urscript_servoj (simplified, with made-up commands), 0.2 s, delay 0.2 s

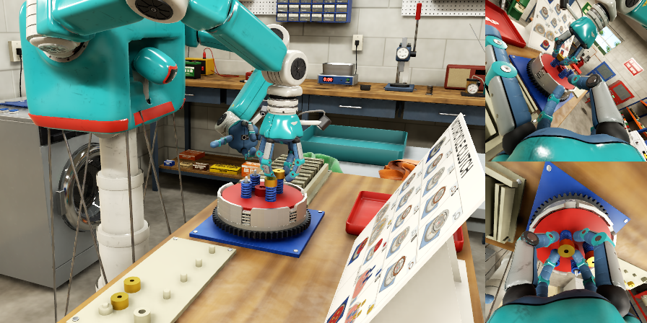R joints 97 46 -107 93 -76 61 -9, 483 -188 959, -1 -1 -100, -37 -93 1, 32, tips 0 -23 123, 23 0 123, 0 22 123, -23 0 123. L joints 84 25 -127 113 -55 -72 -39, 388 -44 979, 52 -85 1, 0 2 100, 12, tips 0 13 123, 96 0 109, 0 -13 123, -93 0 111. Torso joints 508. Base. Camera 657 -1074 1242, -26 92 -28, 96 28 2
right: servoj([1.6927, 0.8074, -1.8720, 1.6171, -1.3193, 1.0703, -0.1631])
right: rq_move(190)
right: set_thumb([0.000, -0.023, 0.123])
right: set_index([0.023, 0.000, 0.123])
right: set_middle([0.000, 0.022, 0.123])
right: set_ring([-0.023, 0.000, 0.123])
left: servoj([1.4627, 0.4361, -2.2186, 1.9722, -0.9646, -1.2545, -0.6855])
left: rq_move(230)
left: set_thumb([0.000, 0.013, 0.123])
left: set_index([0.096, 0.000, 0.109])
left: set_middle([0.000, -0.013, 0.123])
left: set_ring([-0.093, 0.000, 0.111])
set_torso([0.508])
set_base([0.000, 0.000, 0.0000])

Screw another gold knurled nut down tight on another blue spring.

right: servoj([1.6493, 0.8203, -1.8062, 1.6202, -1.3613, 1.1142, -1.0454])
right: rq_move(189)
right: set_thumb([0.000, -0.024, 0.123])
right: set_middle([0.000, 0.023, 0.123])
right: set_ring([-0.023, 0.000, 0.124])
left: servoj([1.4629, 0.4367, -2.2187, 1.9734, -0.9649, -1.2551, -0.6860])
left: set_thumb([0.000, 0.012, 0.123])
left: set_ring([-0.096, 0.000, 0.108])
set_base([0.000, 0.000, -0.0001])
